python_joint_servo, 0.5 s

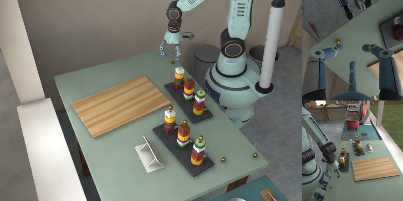R joints 31 -11 136 8 47 -66, 224 -138 95, -1 1 -100, 87 49 -1, 56, tips 0 -36 146, 31 18 147, -31 18 147. Torso joints 191. Base. Camera 927 1045 1054, -32 -65 -69, -90 43 2
arm.servo_j([0.550, -0.189, 2.376, 0.137, 0.818, -1.151])
arm.gripper.move(0.056)
arm.move_thumb(0.000, -0.036, 0.146)
arm.move_index(0.031, 0.018, 0.147)
arm.move_middle(-0.031, 0.018, 0.147)
torso.move(0.191)
base.move(0.000, 0.000, 0.000)

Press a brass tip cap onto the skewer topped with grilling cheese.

arm.servo_j([0.722, -0.085, 2.432, 0.189, 0.672, -1.385])
arm.gripper.move(0.055)
arm.move_middle(-0.031, 0.018, 0.146)
